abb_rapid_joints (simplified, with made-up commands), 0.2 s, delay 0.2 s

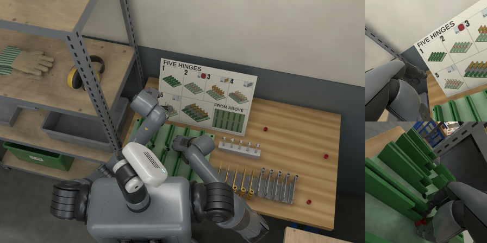R joints -7 31 -31 125 29 -61 -30, 441 -110 31, 22 -8 -97, 43 90 3, 4, tips 16 31 124, 25 59 125, 6 44 65, -13 41 58. L joints 33 -3 -35 115 -10 -115 40, 507 -7 284, 0 0 -100, -100 0 0, 96, tips 17 13 122, 29 -106 123, 6 -107 125, -18 -107 121. Torso joints 784. Base. Camera -288 -153 1537, 50 2 -86, 0 -100 -3
T_ROB_R: MoveAbsJ [-6.7,31.2,-30.8,124.7,29.3,-60.8,-30.3], v10, fine, tool0;
T_ROB_R: g_MoveTo 3.7;
T_ROB_R: Set_thumb [16.3,31.4,123.6];
T_ROB_R: Set_index [24.6,59.4,125.2];
T_ROB_R: Set_middle [5.6,43.7,65.0];
T_ROB_R: Set_ring [-13.4,41.2,58.3];
T_ROB_L: MoveAbsJ [32.8,-3.4,-34.7,115.4,-9.5,-114.7,39.6], v10, fine, tool0;
T_ROB_L: g_MoveTo 96.0;
T_ROB_L: Set_thumb [16.9,12.6,122.0];
T_ROB_L: Set_index [29.1,-106.0,123.5];
T_ROB_L: Set_middle [5.6,-106.9,124.6];
T_ROB_L: Set_ring [-18.0,-107.0,121.0];
Set_torso [783.6];
Set_base [0.0,0.0,0.0];

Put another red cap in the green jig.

T_ROB_R: MoveAbsJ [-6.6,31.1,-31.0,124.2,29.3,-60.4,-30.4], v10, fine, tool0;
T_ROB_R: g_MoveTo 0.0;
T_ROB_R: Set_thumb [18.7,38.5,121.8];
T_ROB_R: Set_index [23.7,52.1,122.9];
T_ROB_R: Set_middle [5.6,43.7,64.9];
T_ROB_R: Set_ring [-13.3,41.3,58.4];
T_ROB_L: MoveAbsJ [32.8,-3.4,-34.7,115.4,-9.5,-114.6,39.6], v10, fine, tool0;
Set_base [0.1,0.0,0.0];
